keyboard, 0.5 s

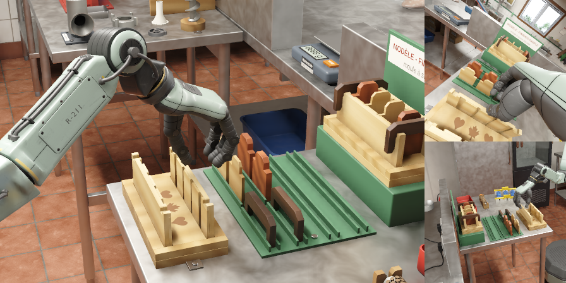R -27 571 1085, 3 99 12, 93 -7 35, 25, tips 20 34 149, 27 78 150, 5 78 150, -16 78 145. Base. Camera 694, 0 45 89, 100 0 0

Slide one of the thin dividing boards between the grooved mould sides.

> d55 f9 w43 k20 e2 l4
